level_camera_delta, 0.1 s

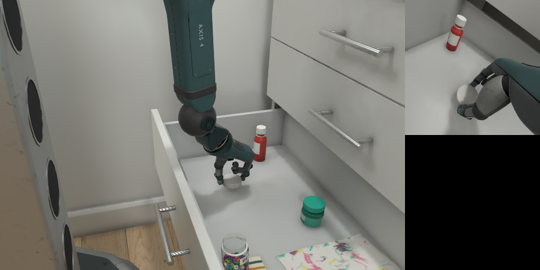R 67 517 762, -11 98 18, 95 5 31, 27, tips 15 18 124, 15 75 125, 6 44 65. Camera 554, -1 46 89, 100 1 0

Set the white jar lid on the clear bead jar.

R500481463500508500485t500508499i501491499m500501499
